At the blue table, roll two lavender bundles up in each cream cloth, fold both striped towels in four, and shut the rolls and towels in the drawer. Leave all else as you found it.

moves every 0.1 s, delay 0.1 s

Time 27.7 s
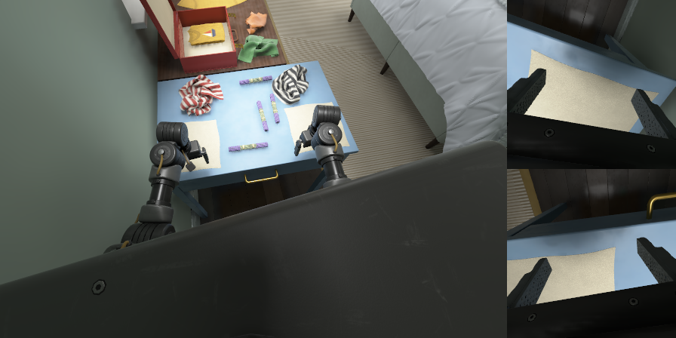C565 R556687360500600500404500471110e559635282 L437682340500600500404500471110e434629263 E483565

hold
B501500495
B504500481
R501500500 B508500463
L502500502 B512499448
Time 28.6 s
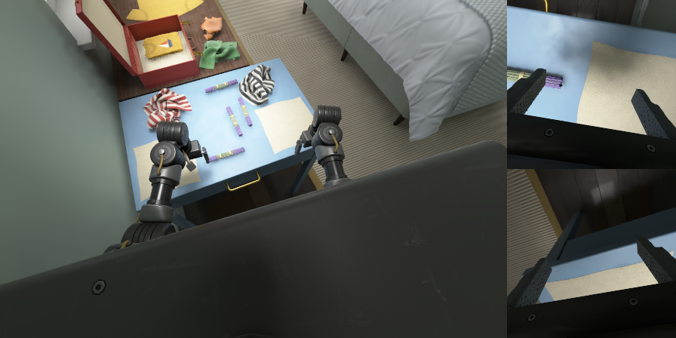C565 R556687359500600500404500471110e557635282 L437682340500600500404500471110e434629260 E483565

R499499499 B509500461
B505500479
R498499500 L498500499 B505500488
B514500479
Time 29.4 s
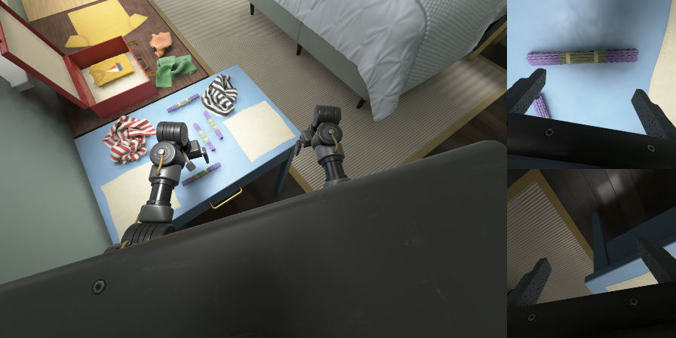C565 R556686360500600500404500471110e559635282 L437682341500600500404500471110e435629260 E483566

B525499465
B512500485
R498496495 L498497493 B511500498
B523500501
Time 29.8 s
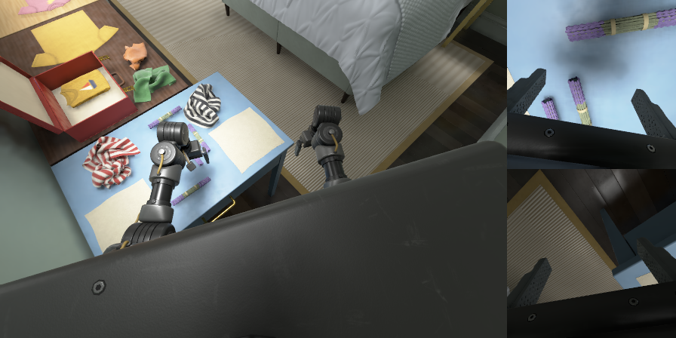C565 R556686360500600500404500471110e558635283 L437682341500600500404500471110e434629264 E483565

B540500501
B549500500
B550500500
B544500501
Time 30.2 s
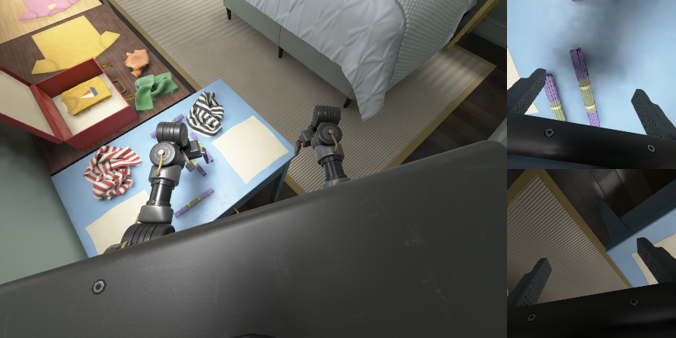C565 R556687359500600500404500471110e560635279 L437682340500600500404500471110e435629259 E483565

B530500501
B513500502
B503500509
B503500524
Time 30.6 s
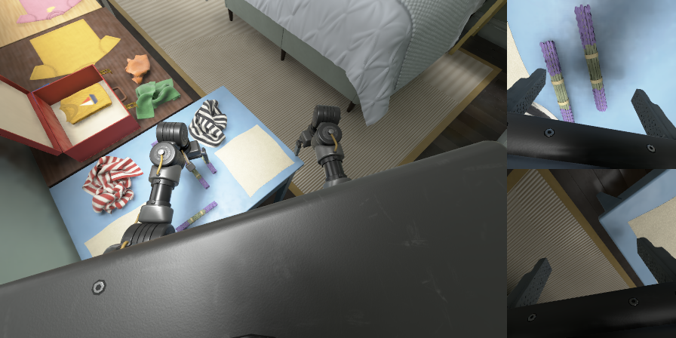C565 R556687359500600500404500471110e559635282 L437682340500600499404500471110e435629262 E483565

B508500541
L497502503 B511500555
R496502504 B513501565
R497500501 B515501572
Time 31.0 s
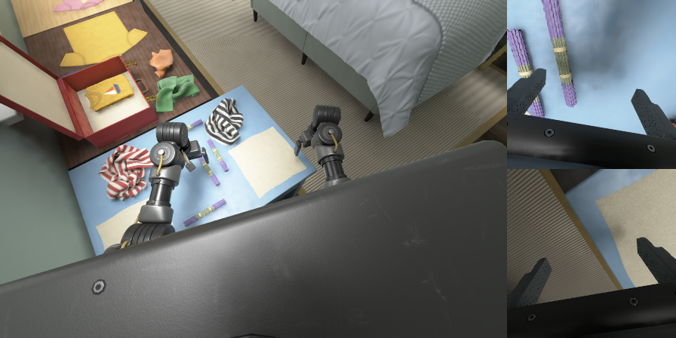C565 R556687360500600500404500471110e560635280 L436682340500600500404500471110e435629263 E483565

L499499497 B515501572
B514501567
B512501560
L501500501 B510500547
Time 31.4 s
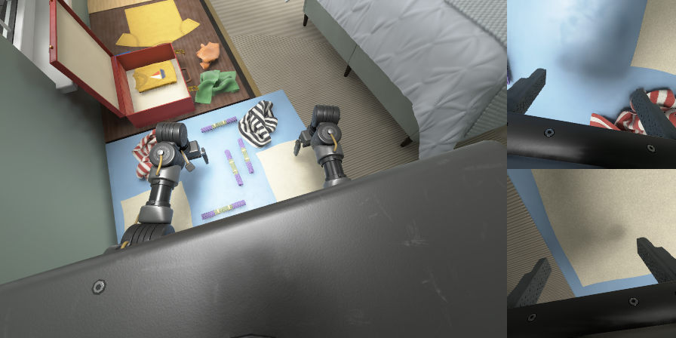C565 R555687360500600500404500471110e560635281 L436682340500600500404500471110e435630263 E483565

R501500500 B507500533
L502499500 B503500517
R502499498
hold
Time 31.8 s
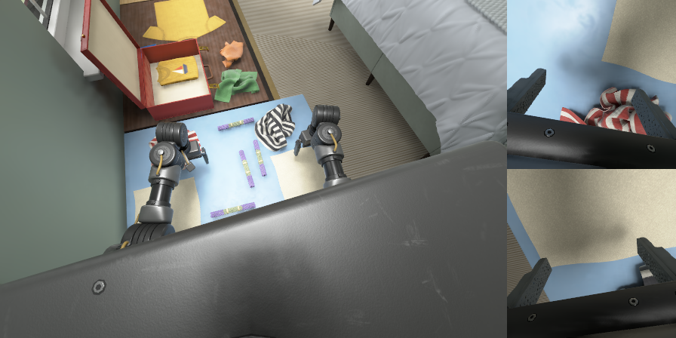C565 R556687360500600500404500471110e559635282 L437682340500600500404500471110e435629262 E483565

R502500499 L501499500
L500500501
hold
hold
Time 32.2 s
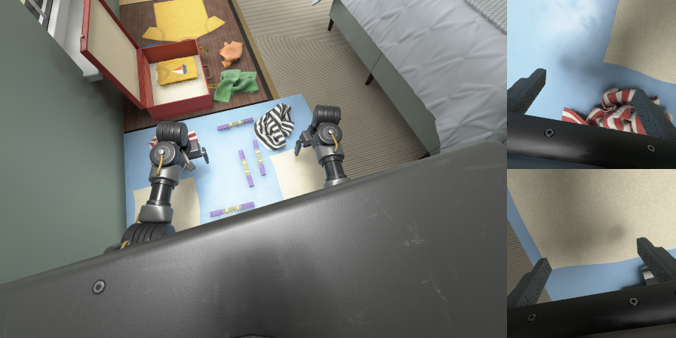C565 R556687360500600500404500471110e559635282 L437682340500600500404500471110e434629263 E483565

hold
hold
hold
hold
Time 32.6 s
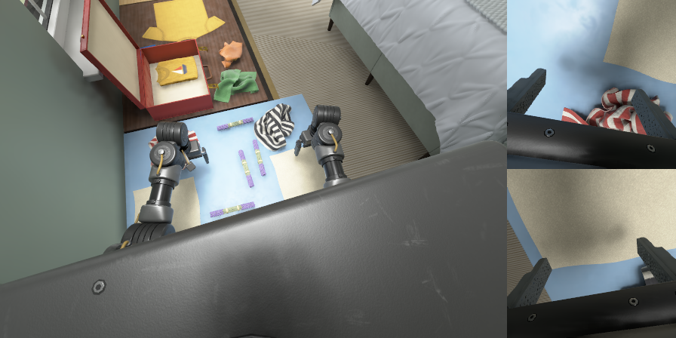C565 R556687360500600500404500471110e558635283 L437682340500600500404500471110e434629263 E483565

E504500
E522501
E548502
E566502
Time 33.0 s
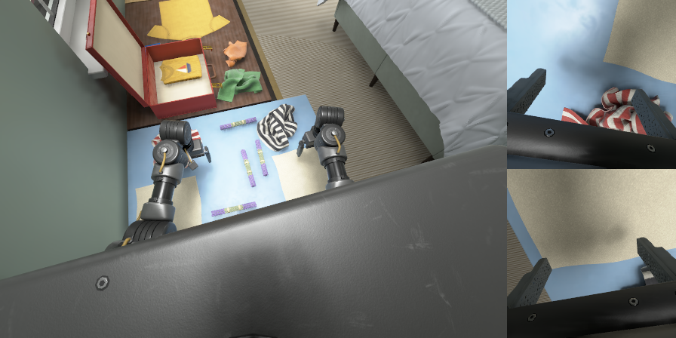C565 R561687357500600500403500476110e561635280 L441682343500600500403500476110e436629265 E486566

E562502
hold
hold
hold
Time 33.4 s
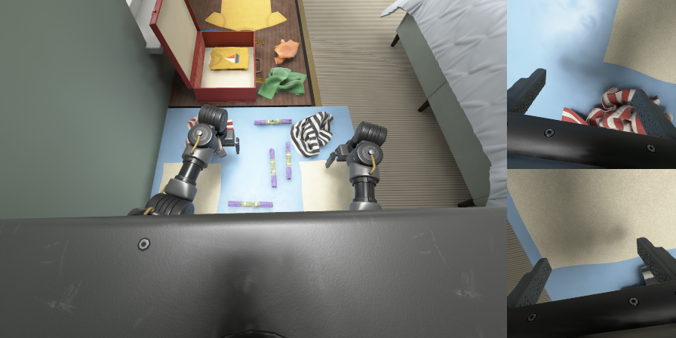C566 R587687339500600500400500499110e569635264 L467682353500600500400500499110e444629279 E499566

hold
hold
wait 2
R485496504500501500490 L505501491500492500495
R469493509500501500480 L509502482500485500490
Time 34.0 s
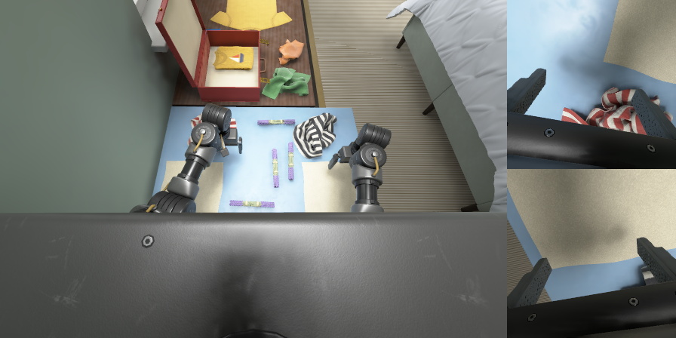C566 R588686338500600500400500500110e569635263 L469682353500600500400500499110e444630279 E500566

R460491512500501500500 L512503477500481500500
R461491511500501500472 L511503478500481500495
R461493511500502500500 L512504478500480500500
R460496512500502500490 L512504478500480500495
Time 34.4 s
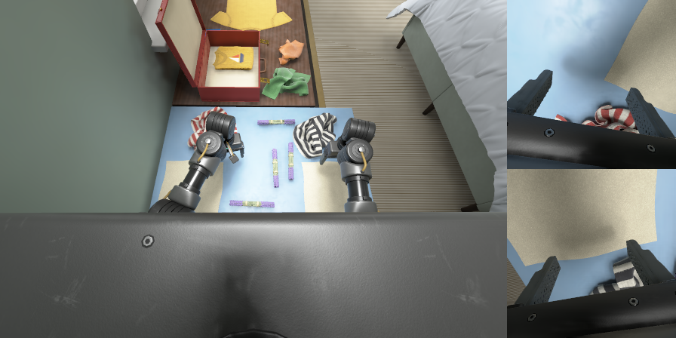C566 R575683342500600500400500502080e567635266 L473683346500600500403500476095e444632274 E500566

R459501512 L512503478500481500500
R457505512500501501490 L511503478500481500495
R456509511500502501500 L511503478500481500500
R455511512500502500490 L511503478500481499495
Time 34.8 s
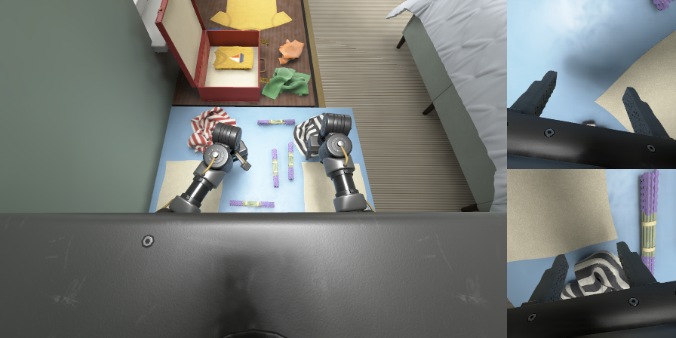C566 R556684348500600500400500504060e561633272 L478684335500600500415500447085e442634267 E500566

R455512512 L512503478500481499500
R458510511501501500500 L512503479500481500495
R473506506 L512504478499481500500
R490503502 L511503478499481500495
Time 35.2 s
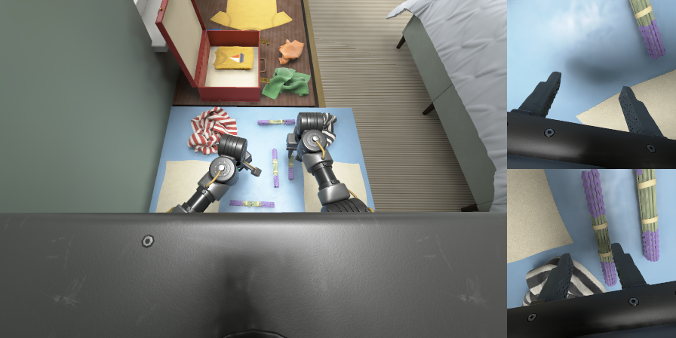C566 R538688352501600500400501506050e554631277 L483686327500600500433500426075e441635262 E500566

R499500500500500501500 L511503478500481500500
L512503478500481500495
L512503478500480500500
L511503479500481500495
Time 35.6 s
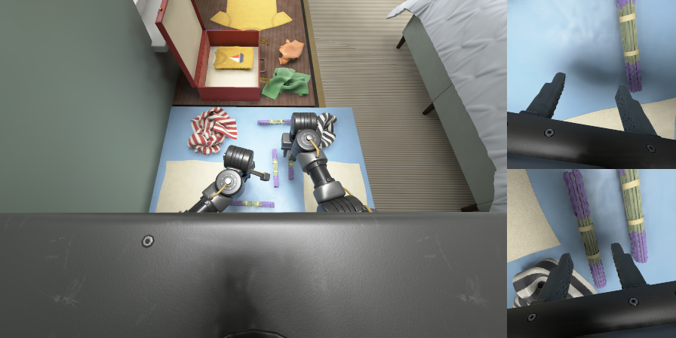C566 R537689352500600500400500507050e553631277 L488687318500600500455500411065e439636260 E500566

L511503478500481500500
L512503478500481500495
R501500500 L512503478500481500500
L511503480500482500500
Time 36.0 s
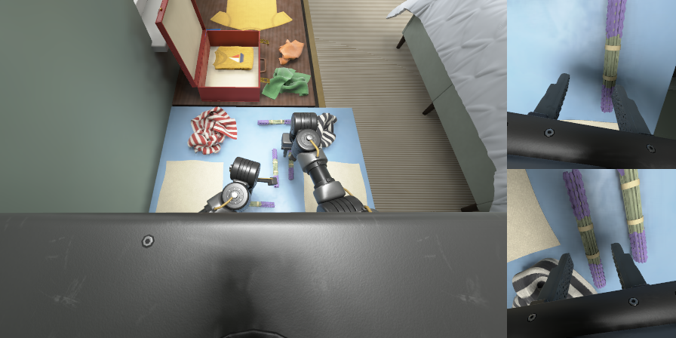C566 R537689352500600500400500507050e554631277 L492688310500600500478500402055e438636258 E500566

L507502487499488500500
hold
hold
hold
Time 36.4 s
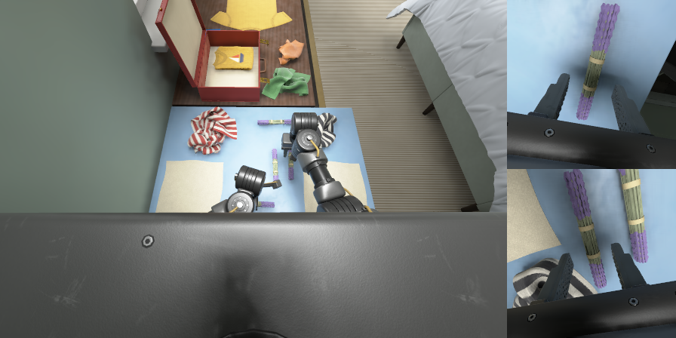C566 R537689352500600500400500507050e553631277 L495689304500600500496500400055e438636258 E500566

R500508499 L500507499
R500515499 L500515499500500500497
R501519498500501500500 L500519499
R501518499 L500519499
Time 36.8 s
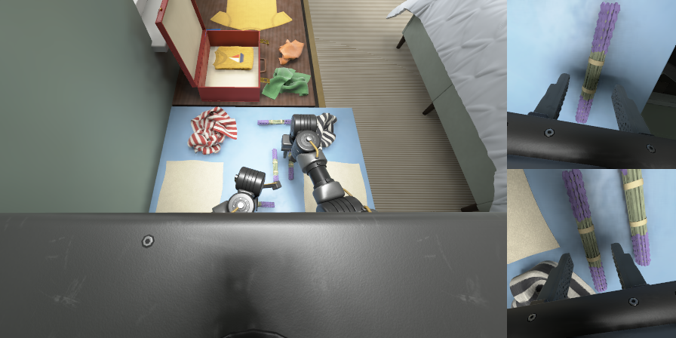C566 R537693352500600500400500507050e552631277 L495693304500600499496499400055e441637255 E500566

R501519498 L499519499501499500500
R501518499 L499517498
R500512499 L499511499
L500504500
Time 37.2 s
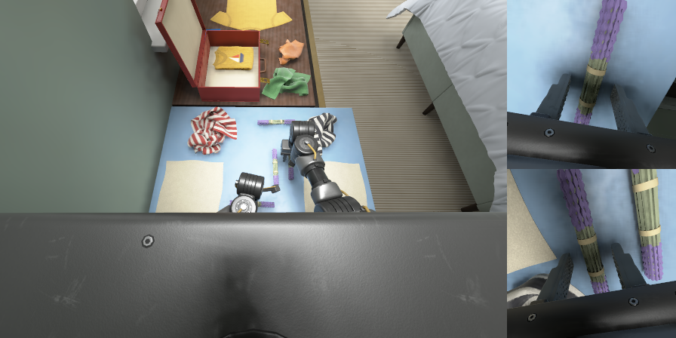C566 R538700352500600500400500508050e551631277 L495699303500600500497500400052e443637251 E500566

L500501500500500500497
L500500500500500500497
L500500500500500500497
hold
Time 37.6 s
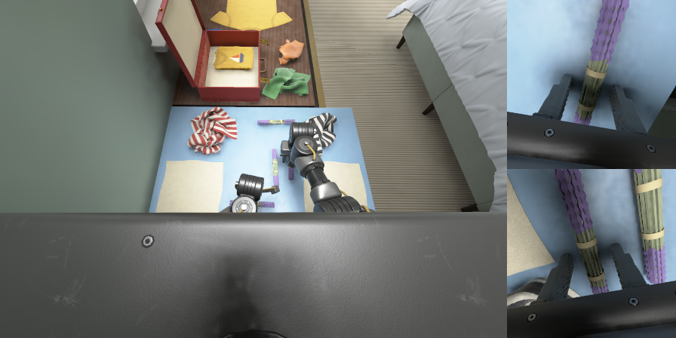C566 R538701352500600500400500508050e551631277 L495701303500600500497500400049e444637250 E500566

hold
R500500500500501500497 L500500500500500500497
L500500500500500500496
R500500500500500500500 L500500500500500500497
R500500500500500500497
